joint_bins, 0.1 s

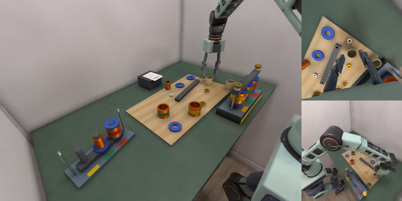R joints 35 50 -8 73 7 58 -4, 497 -393 897, 0 0 -100, -65 -76 0, 56. Torso joints 349. Base. Camera 130 384 1276, 64 -52 -57, -68 -73 -9

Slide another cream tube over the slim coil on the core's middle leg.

128 129 128 128 128 127 128 103 128 128 128 128
